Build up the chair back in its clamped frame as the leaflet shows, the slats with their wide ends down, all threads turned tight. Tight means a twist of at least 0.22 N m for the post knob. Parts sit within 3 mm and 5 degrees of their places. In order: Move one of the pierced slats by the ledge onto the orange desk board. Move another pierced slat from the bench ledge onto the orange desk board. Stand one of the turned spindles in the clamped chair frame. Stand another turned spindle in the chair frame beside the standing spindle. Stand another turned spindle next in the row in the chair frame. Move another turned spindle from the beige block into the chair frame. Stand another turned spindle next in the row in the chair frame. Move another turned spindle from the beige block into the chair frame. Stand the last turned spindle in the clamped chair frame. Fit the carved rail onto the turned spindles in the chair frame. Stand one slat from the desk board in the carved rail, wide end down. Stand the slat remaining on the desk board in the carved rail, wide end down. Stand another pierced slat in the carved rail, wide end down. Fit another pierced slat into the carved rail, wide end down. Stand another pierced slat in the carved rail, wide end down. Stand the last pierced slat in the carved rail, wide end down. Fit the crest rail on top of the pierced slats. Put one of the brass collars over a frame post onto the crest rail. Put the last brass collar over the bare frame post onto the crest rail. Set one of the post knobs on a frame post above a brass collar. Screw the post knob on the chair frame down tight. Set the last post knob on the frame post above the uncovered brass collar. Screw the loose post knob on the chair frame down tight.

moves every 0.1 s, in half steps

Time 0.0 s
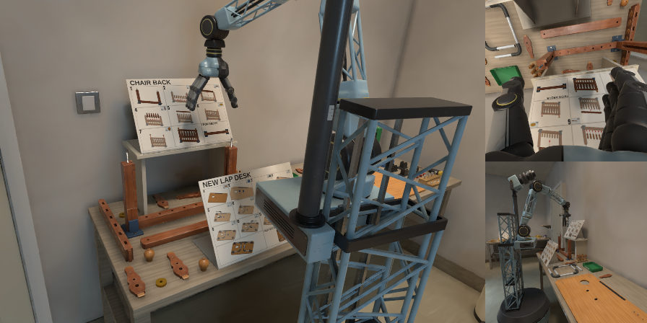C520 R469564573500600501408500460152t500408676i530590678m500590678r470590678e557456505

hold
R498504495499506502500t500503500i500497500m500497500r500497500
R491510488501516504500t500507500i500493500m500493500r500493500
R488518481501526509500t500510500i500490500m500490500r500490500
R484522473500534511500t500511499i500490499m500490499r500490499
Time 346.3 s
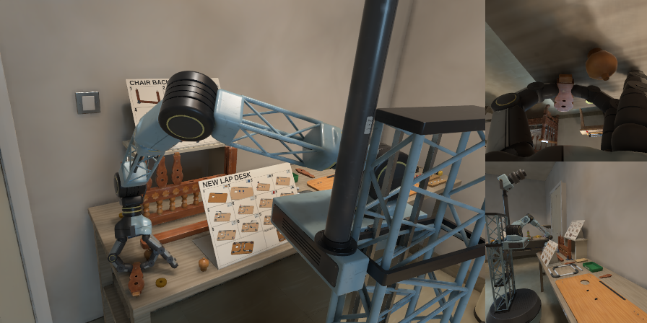C520 R423679465514594469595496531020t500475657i530612668m500519659r470614665e471536424

R512460532510482512500t500512494i500496503m500480489r500492505
R514464537512480513500t500509496i500493504m500485493r500492505
R514466537514482514500t500511495i500494503m500482491r500492505
R517462540517478512500t500512494i500497502m500480489r500492505
R520454545520474514500t500514493i500496502m500477487r500493504e526456475
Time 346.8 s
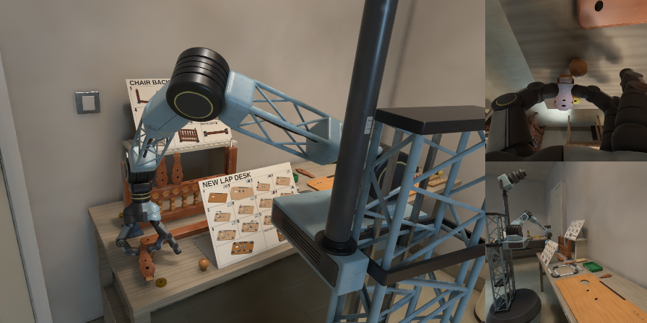C520 R426669475507598482588503548020t500475657i530604672m500519659r470603673e477524422

R520446556524470515500t500516492i500496502m500475486r500496502e532450471
R524440562529466515500i500498501
R528436570533466514500i500498501r500498500
R529434572535466515500i500498501
R529434572536470513500i500498501r500497501
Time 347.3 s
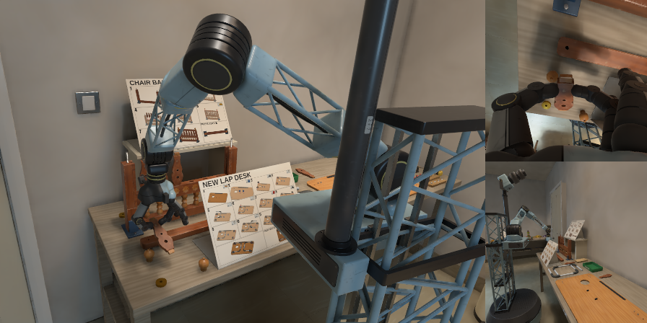C520 R432653493493599509569498573020t500476657i530600674m500519660r470597675e487508417

R528434574536476511500e543450482
R528438574538482514500i500499500r500498501e542452485
R529440572537488516500e543448499
R527448565533496514500e539448516
R521456554529500515500i500497501e535452528
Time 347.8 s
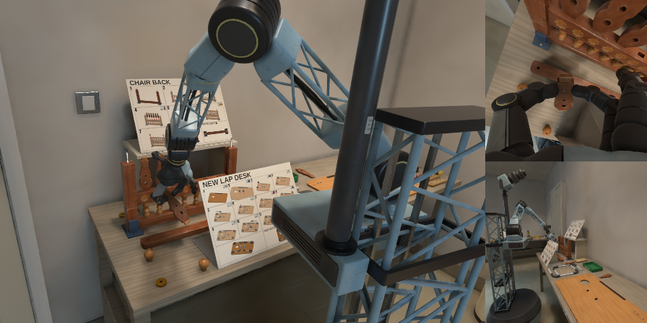C520 R439636513478590538558481579020t500476657i530598675m500519660r470595676e499493418

R516462549524502515500e536446553
R517470540519504513500e540440583
R516478531513504511500e542444594
R510480525511504510500e540454589
R510478525511504510500e532466571
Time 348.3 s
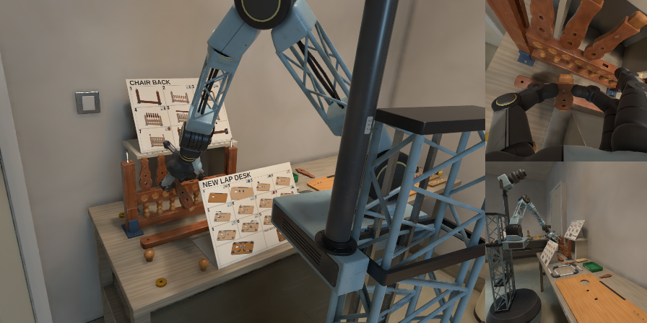C520 R443628524469579552563476574020t500476657i530596676m500519660r470595676e509478438

R510478525510504512500t500513494i500498501m500479489r500498501e524476551
R510480525510504512500t500510495i500497501m500483491r500497501
R516474538513508517500t500507497i500495502m500488494r500496502e517488536
R523464555518514528500i500498501r500498501e517488542
R527456565520516537500t500508496i500501500m500486493r500501500e514492554
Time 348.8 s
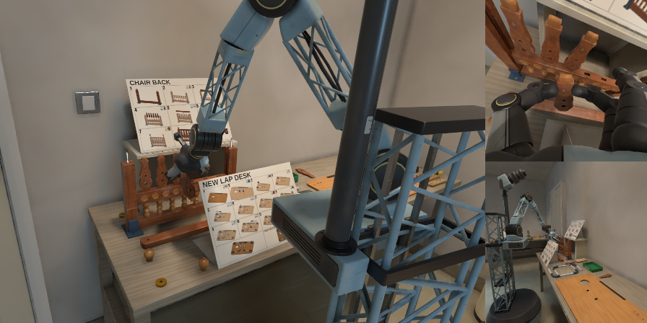C520 R447620534461566564572478566020t500475658i530592677m500519660r470592678e515473450

R528454570523514542500t500510495m500483491r500502499e507498556
R527454572521512542500t500512494m500481490r500502499e498506552
R525458566520510539500t500514493m500479488e489514547
R520464563517506536500t500515492m500476486e484518543
R512474555513502528500t500516491m500475485
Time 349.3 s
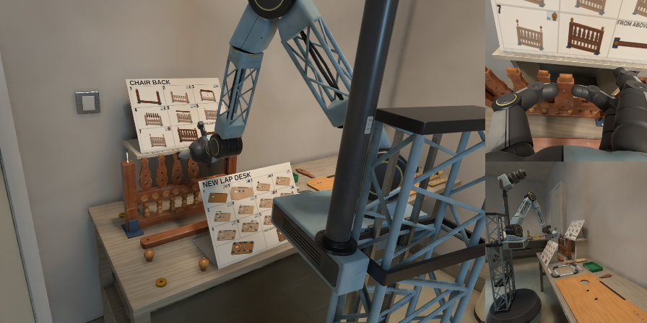C520 R453608552449537577582496557020t500476658i530594677m500519660r470594677e515475464

R508490543510500519500
R504512523t500515492
R502524505t500514493m500477487
R500514500t500511494i500498501m500482490r500498501
R500504500t500507497i500496501m500487494r500496502
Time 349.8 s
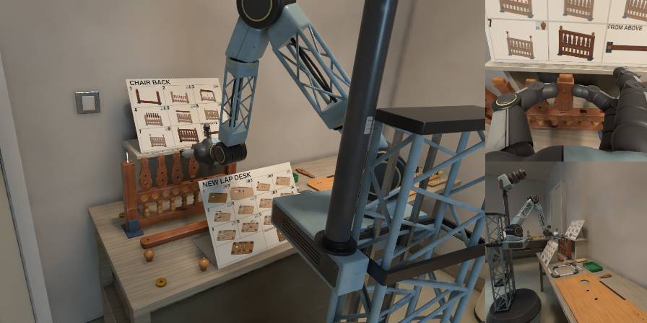C520 R454609558446530579582501557020t500476657i530594677m500519660r470594677e510480469

Rt500506497i500498501m500488495r500498501
Ri500500499r500501500
R500502500i500503499r500502499
R499504502
R497508503499502497500
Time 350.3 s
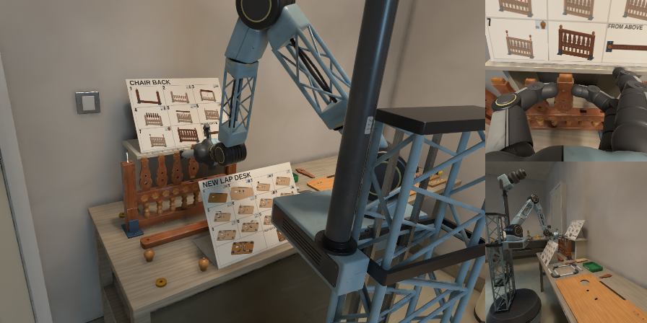C520 R453610558446530579582500557020t500475658i530594677m500519660r470593677e509480469

R496510505
R496508505499502497500
R498508506499504497500
R497508503t500507497r500501499
R497510501
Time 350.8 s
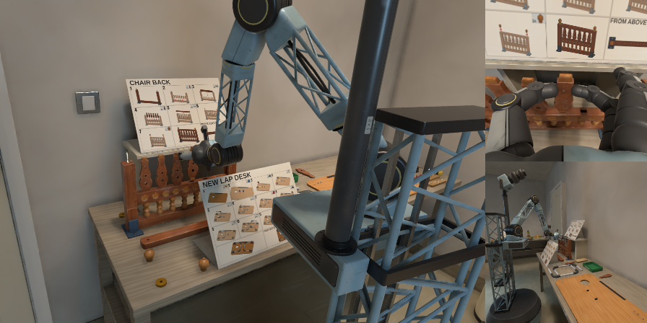C520 R452613559448532580584499555020t500475658i530594677m500519660r470593677e508482469

R499510504
R501508504
R499508504
R499508504
R499508504
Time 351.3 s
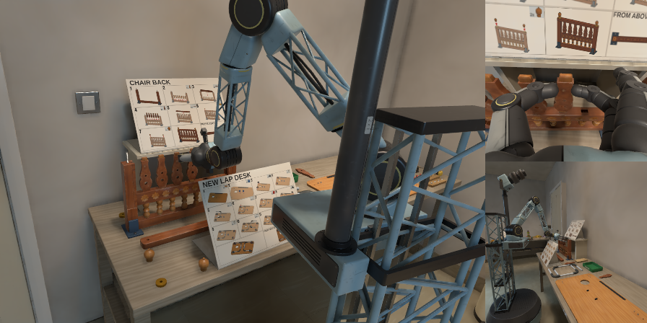C520 R452615560449532580584499554020t500475658i530594677m500519660r470594676e505484470

R499508502
R497508501
R500510500
R500510500
R503510499
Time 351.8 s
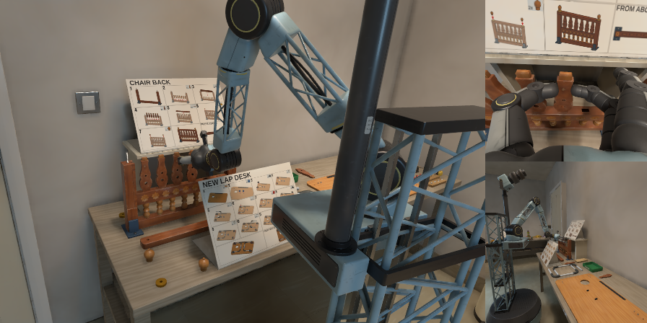C520 R452618560448532580584499555019t500475658i530594677m500518660r470594676e503486471

R503512499t500509496i500501499m500487493
R499498502t500511495m500485491r500501500
Rt500511494m500484490
Rt500513494m500482490
hold
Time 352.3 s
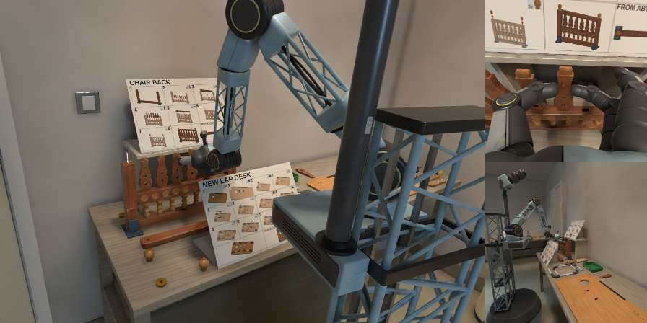C520 R452618560448532580584499555018t500475658i530595676m500517660r470595676e503486472

hold
hold
R502498501t500511494i500499501m500483491r500499500
R502494501500502500500t500513493m500481489
R502492501t500514493m500479488
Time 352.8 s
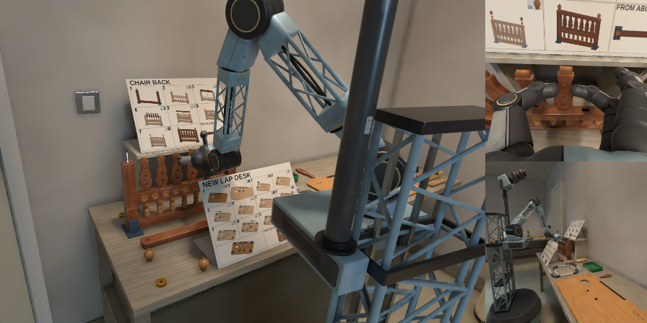C520 R452618560449532580584499554018t500476658i530595676m500518660r470594676e504486471

R499494502502504501500t500516491m500476485
Rt500517490m500474483
R499502502503502499500
R502506501t500515492m500476486
R502510501t500513493i500499500m500480488r500499501
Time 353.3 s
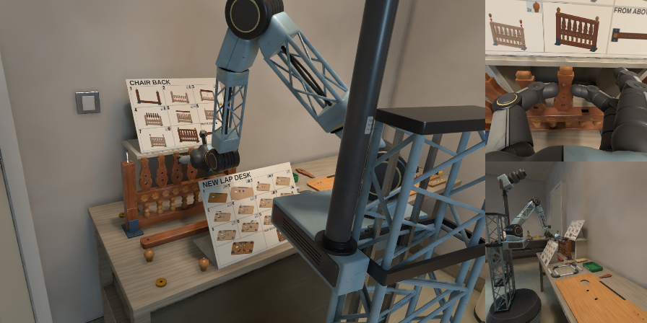C520 R452617560450531581585499553018t500476658i530594677m500518661r470594676e503486471

R502512501t500516491m500476485
R501512503t500517491i500501500m500474483r500500501
R501512503r500501500
R500500500
hold
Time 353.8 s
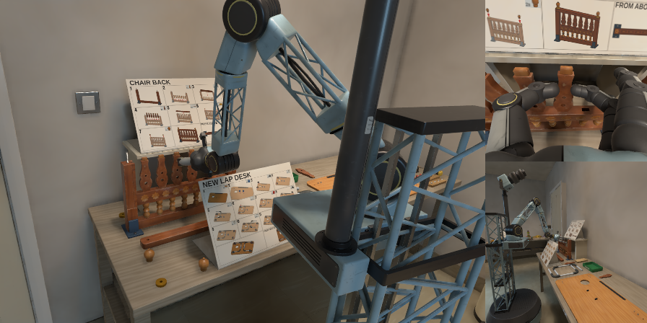C520 R452619560450531581585499553018t500476658i530595677m500518661r470594677e502487471

hold
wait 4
R501502503
R501506503
R502508501
R500500500
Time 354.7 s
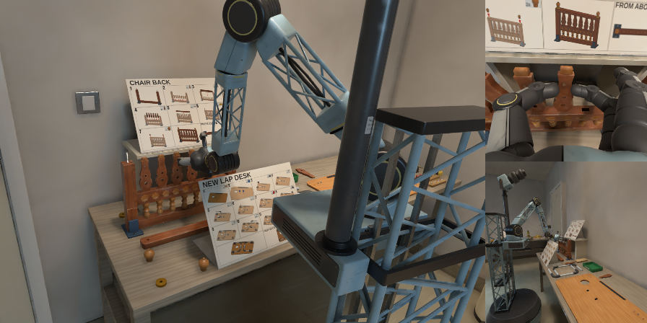C520 R452619560450530581585499553018t500476658i530595677m500518661r470595677e502488472

hold
hold
R502500501
hold
hold
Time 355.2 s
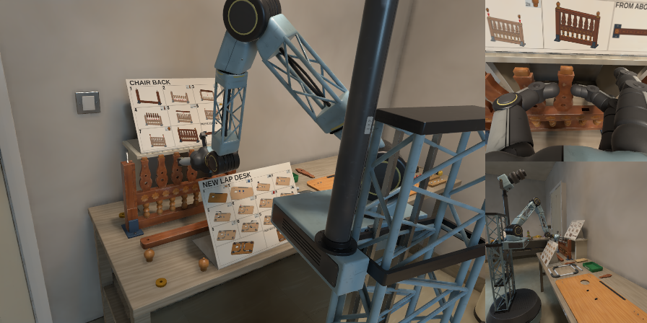C520 R452619560450531581585499552018t500477658i530595677m500518661r470595677e502487471

Rt500495508i500496501m500499497r500496501
Rm500513505
hold
Rm500512505
Rm500502503
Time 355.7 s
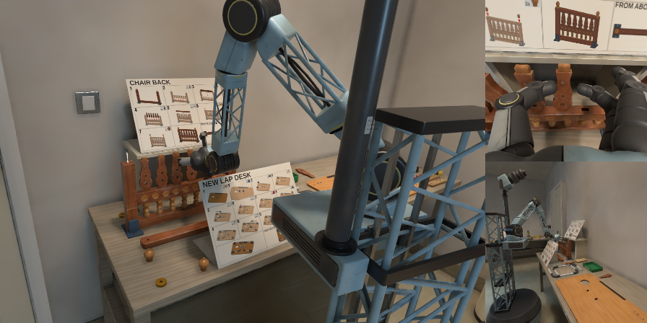C520 R452619561451531581585499552034t500472666i530591678m500529665r470590678e502487471

R500500500499500502500m500496503
Rm500494502
Rm500494502
Rm500496502
Rm500498503
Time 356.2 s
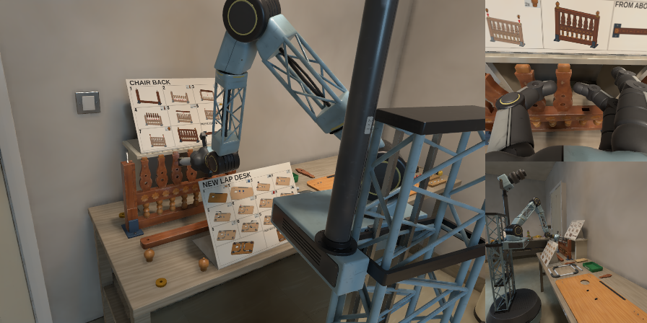C520 R452619561450531581585499552028t500471666i530591678m500523669r470590678e502488472

Rm500499503
Rm500501503
R503498497m500502503
R513496481m500503503
R523492466501500498500m500503503
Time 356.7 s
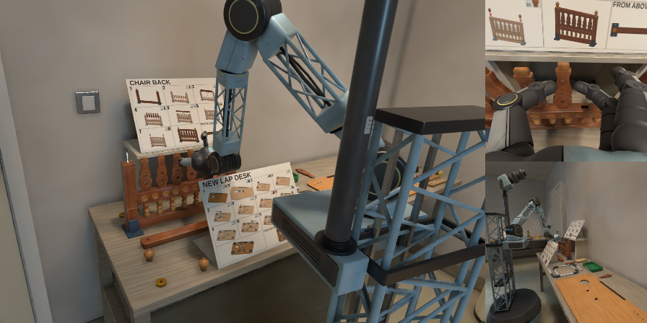C520 R454618558450531581585499552031t500471667i530591678m500525674r470590678e503487471

R521488465505496487500m500504503
R516488474509492476500m500504503
R510486484511488464500
R505486491514484456500e519476460
R502484494515482452500m500501501e519478458
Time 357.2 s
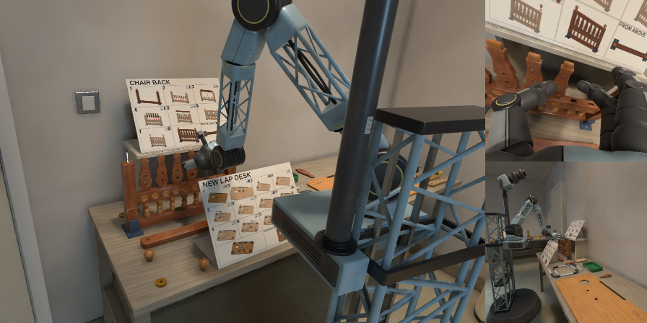C520 R457615553452537580574469559036t500471667i530591678m500530678r470590678e507481463

R500484494515480452500e521478461
R499484496513480452500e522478463
R501484496513480452500e519480464
R501484496513478454500e519482464
R502484494513476454500e517486464
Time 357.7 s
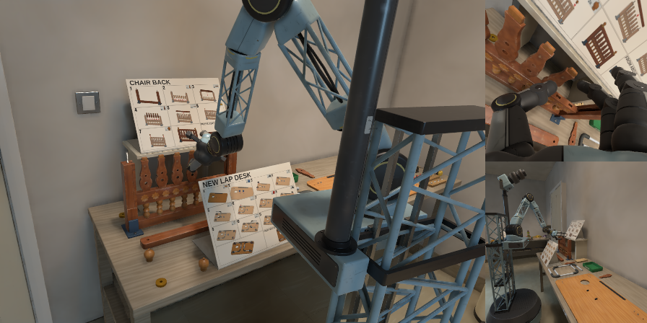C520 R457611551456547576539434564036t500472666i530591678m500531678r470590678e512475453

R502486494513476454500e516488463
R501486496512474455500e514490462
R501484496512474455500e512492462
R501484496512474455500e510494461
R501486496511472457500e507496462
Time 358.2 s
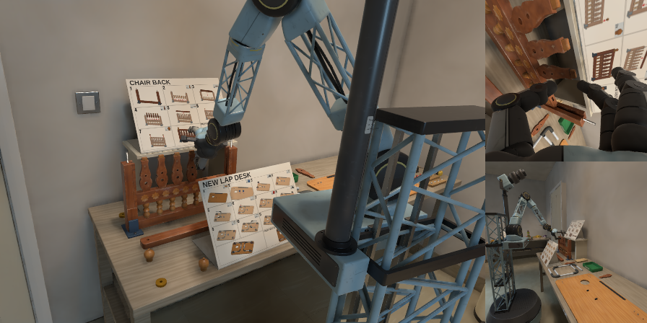C520 R457607550460557572491419559036t500472666i530591678m500531678r470590678e516473443

R501486496511470457500e507500464
R501484496511470457500e507500464
R501484496511470457500
R501486498509470458500
R501486498509468458500
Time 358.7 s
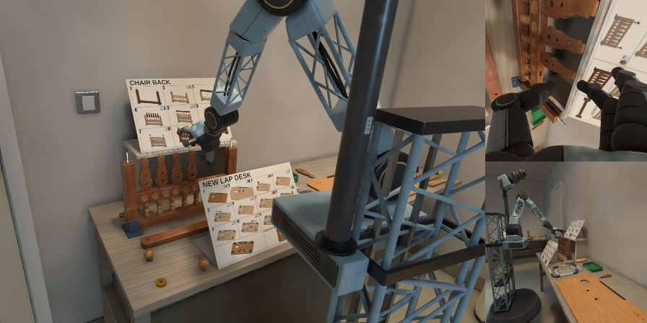C520 R458603549464565567445428541036t500472666i530591678m500531678r470590678e518472435

R501488498509466458500
R501488498508466460500
R500490500507466462500
R499490502507464462500
R497492503505464462500
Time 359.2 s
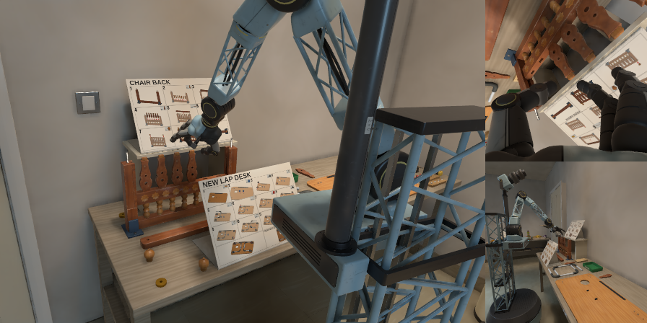C520 R457600549469573561412453511036t500472666i530591678m500531678r470590678e521470434

R497494503505464462500
R498494506505462463500
R499496504504460465500
R497496508504460465500
R495500507504460465500
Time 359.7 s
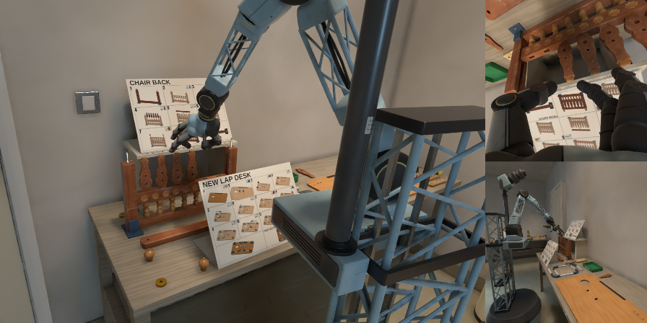C520 R457600550475580555404487475036t500472666i530591678m500531678r470590678e526467443

R495500509502460467500
R497502509502460467500
R494500511501458468500
R493504508501456468500
R495502509500456470500
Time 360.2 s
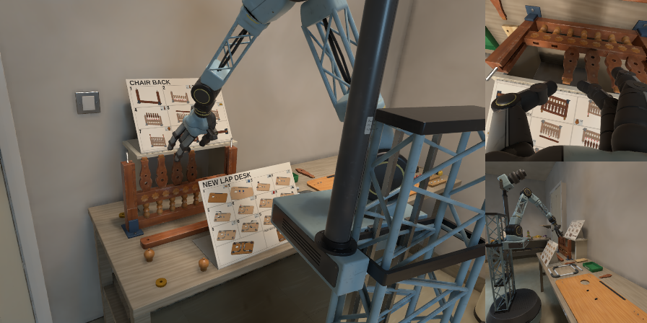C520 R455601552481586548422517440036t500472666i530591678m500531678r470590678e530465457

R497502509498456471500
R495502509498456471500
R494504511498456471500
R495504509498454471500
R495502509497454473500
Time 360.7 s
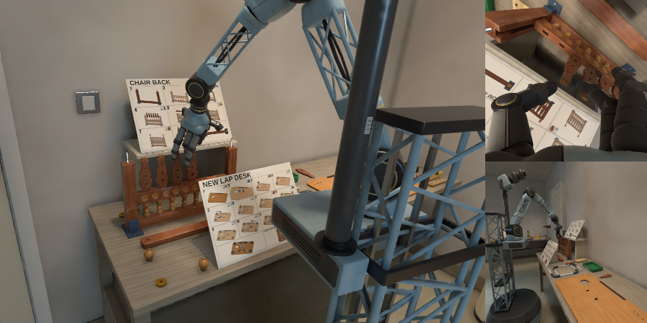C520 R454602554488591540461533414036t500472666i530591678m500531678r470590678e533465471

R497502509496454475500
R495504509494454475500
R494504511494454475500
R494504511494452476500
R497504509493452478500e497510533
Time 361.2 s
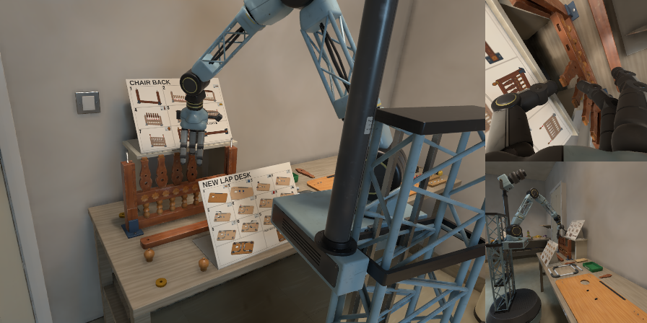C520 R453603557494595531510532406036t500472666i530591678m500531678r470590678e534468482

R497504509495454479500e495512530
R495504509494456481500e497512531
R495502509493460485500
R497502508494466487500
R499504504496472488500
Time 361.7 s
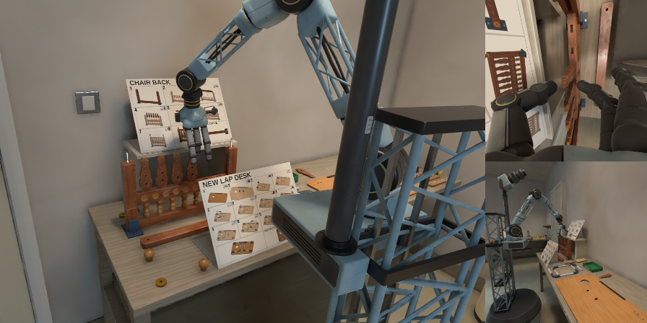C520 R452605559500597525549522415036t500472666i530591678m500531678r470590678e533471490

R497502503495478492500
R497500503496484494500
R501500503499492497500
R500500500
R500500500500500500500
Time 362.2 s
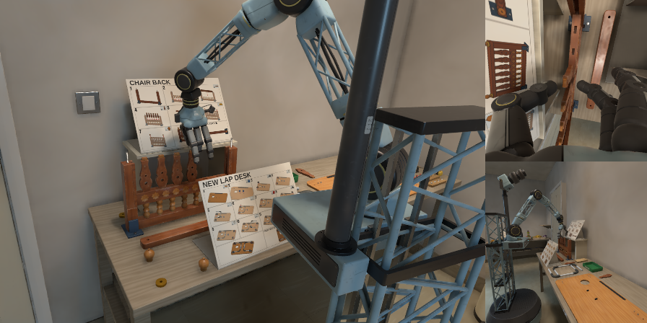C520 R452605559501597523558518420036t500472666i530591678m500531678r470590678e533472493

hold
R500504500
R501518498
R503536499
R502542501498498499500
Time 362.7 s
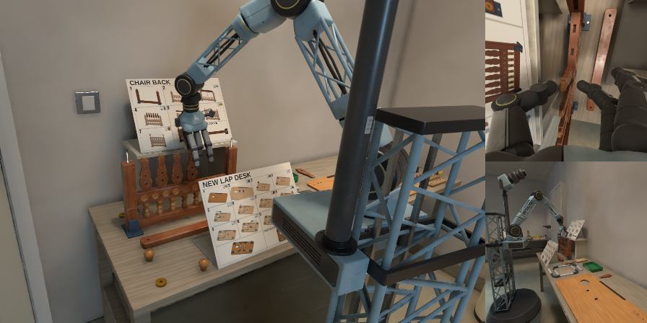C520 R452610559501597523558518420036t500472666i530591678m500531678r470590678e532473494

R501536498
R501520498
hold
hold
R502500501
hold
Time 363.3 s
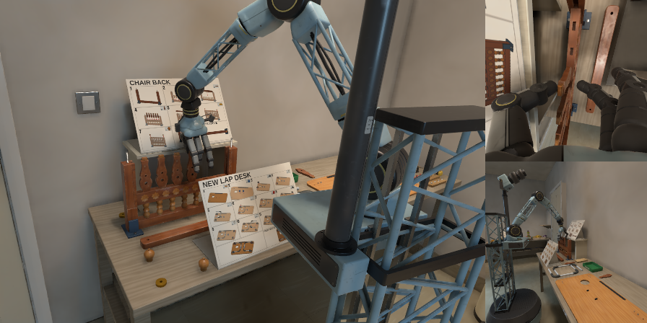C520 R452614559501598522558517421036t500472666i530591678m500531678r470590678e530475496

hold
Rt500504504m500492501
Rt500507506m500485496
Rt500507505m500485496
Rt500508504m500485495
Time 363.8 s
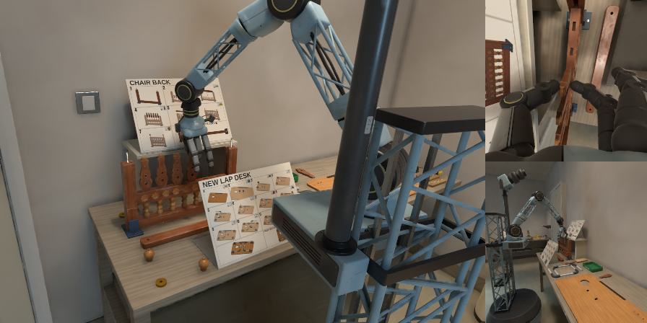C520 R452614559501598522558517421017t500477671i530591678m500517675r470590678e530475496

Rt500503505m500486494
Rm500486494
Rt500500504m500486493
Rt500503503m500487493
Rt500506502m500487493
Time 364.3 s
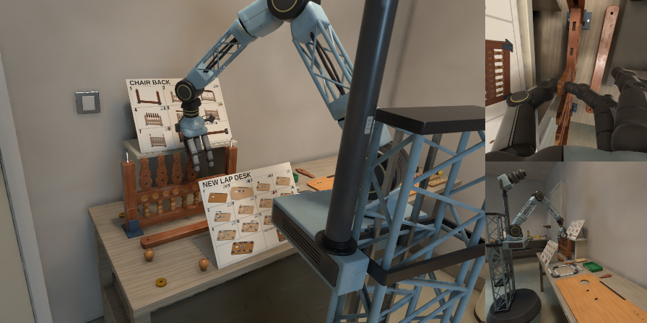C520 R452614559501598522558517421007t500475678i530591678m500505670r470590678e530475496

Rt500510499m500487492
Rt500514496m500487492
Rt500516493m500487492
R500496500
R502482501
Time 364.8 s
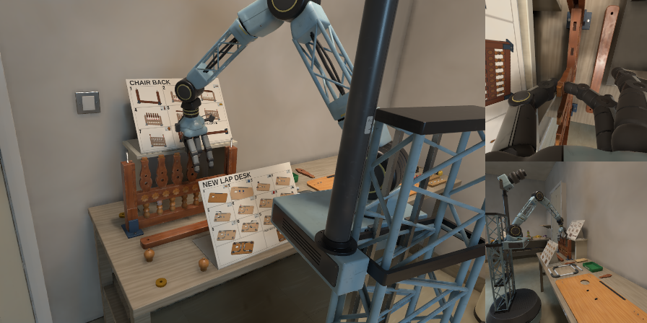C520 R452614559501598522558517421005t500476678i530591678m500505669r470590678e530475496

R507470505t500505495
R526472516t500505494
R545484529
R555492537t500512493
R554496539t500519492
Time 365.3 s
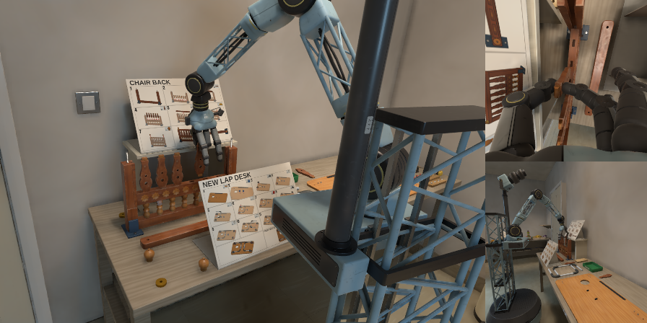C520 R462608566501598522558517421005t500473675i530591678m500501667r470590678e537472496

R555500537t500523493
R554500539e521492506
R553500536
R547502530
R539502527m500485492
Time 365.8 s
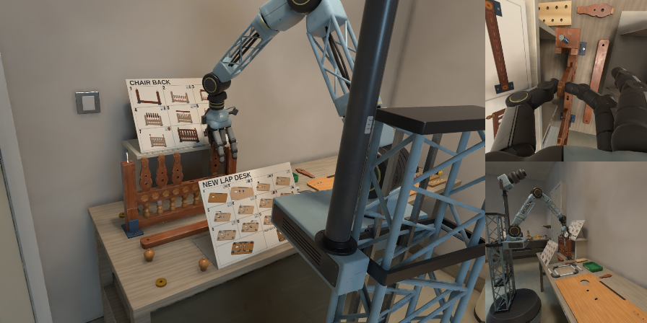C520 R475609575501598522558517421005t500477676i530591678m500506669r470590678e543470499

R529500521
R516500510
R505500504
R500500500
hold
R500500500
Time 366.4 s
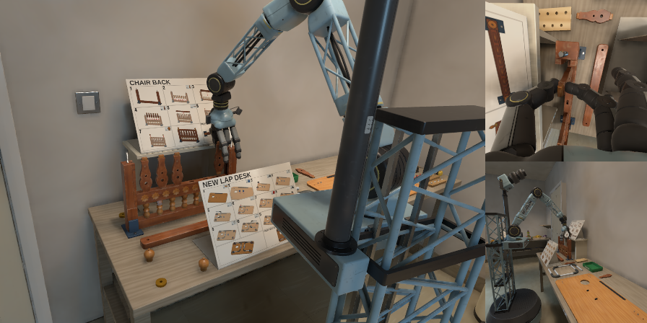C520 R478609577501598522558517421005t500478676i530591678m500506669r470590678e545470500

R499502502
R499506504
R499508502
R500508500
R500508500
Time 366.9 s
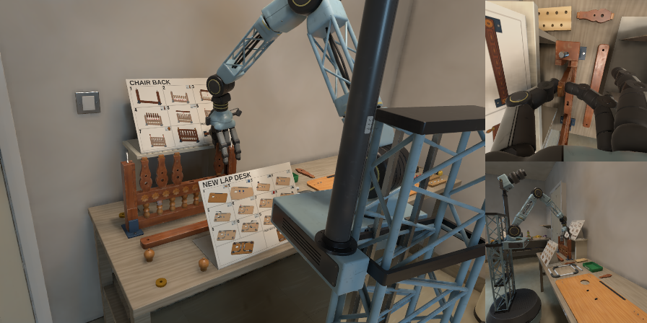C520 R478611578501598522558517421005t500478676i530591678m500506669r470590678e544470501

R500508500
R500508500
R500508500
R500508500
R500510500
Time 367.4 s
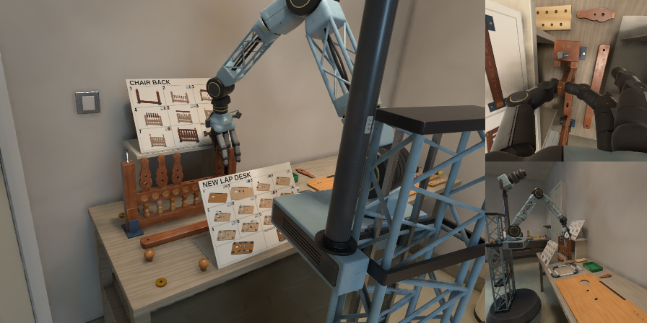C520 R478613578501598522558517421005t500477676i530591678m500506669r470590678e543471502

R500510500502500501500
R500510500
R501510498
R503512499
R500500500
